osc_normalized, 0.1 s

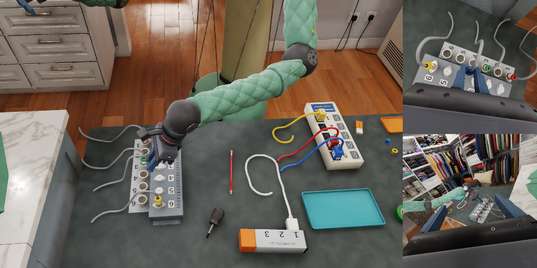R 876 -109 422, 16 98 -11, 98 -17 -13, 110. L 971 333 103, 39 -32 -86, -64 -76 0, 19. Camera 1288 762 855, -51 -39 -77, -61 79 1

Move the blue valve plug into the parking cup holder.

[0.008, 0.001, -0.005, 0.000, 0.000, 0.000, -1.00, 0.022, -0.049, -0.048, 0.000, 0.000, 0.000, 1.00]
